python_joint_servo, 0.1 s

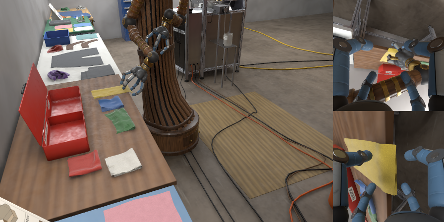R joints -1 -39 25 106 -28 -84 -23, 47 -589 851, -42 -57 -71, 87 -2 -50, 103, tips 0 -62 179, 61 0 179, 0 61 179, -61 0 178. L joints -32 -20 -45 126 5 -80 -76, 56 -262 1049, -13 -58 -81, 81 41 -42, 99, tips 0 60 179, 59 0 179, 0 -59 179, -60 0 179. Torso joints 622. Base. Camera 1195 -1753 1599, -50 70 -51, 83 56 -3
right.servo_j([-0.022, -0.681, 0.432, 1.848, -0.485, -1.474, -0.394])
right.gripper.move(0.103)
right.move_thumb(0.000, -0.062, 0.179)
right.move_index(0.061, 0.000, 0.179)
right.move_middle(0.000, 0.061, 0.179)
right.move_ring(-0.061, 0.000, 0.178)
left.servo_j([-0.552, -0.342, -0.780, 2.192, 0.079, -1.392, -1.329])
left.gripper.move(0.099)
left.move_thumb(0.000, 0.060, 0.179)
left.move_index(0.059, 0.000, 0.179)
left.move_middle(0.000, -0.059, 0.179)
left.move_ring(-0.060, 0.000, 0.179)
torso.move(0.622)
base.move(0.000, 0.000, 0.000)

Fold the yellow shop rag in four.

right.servo_j([-0.025, -0.691, 0.460, 1.843, -0.469, -1.449, -0.410])
right.move_middle(0.000, 0.060, 0.179)
right.move_ring(-0.062, 0.000, 0.178)
left.gripper.move(0.100)
left.move_index(0.060, 0.000, 0.179)
left.move_middle(0.000, -0.060, 0.179)
